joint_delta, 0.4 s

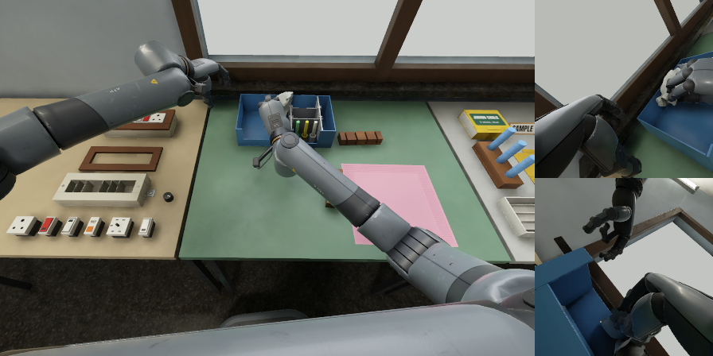R joints 25 20 -34 87 113 32 -104, 727 -67 861, 89 -9 -45, 46 29 84, 0, tips 17 35 124, 24 52 125, 6 51 124, -13 41 60. L joints 66 48 -72 83 57 -32 30, 742 84 916, 21 -13 -97, -83 51 -25, 64, tips 17 -7 124, 27 -87 124, 6 -87 125, -13 -40 67. Torso joints 620. Base. Camera 122 -7 1363, 56 -5 -83, -9 -100 0

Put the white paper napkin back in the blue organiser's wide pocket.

R532468520480765578334500t501506498i500497499m500498499r500500501 Lt500499500i500500500m500500500r500500500
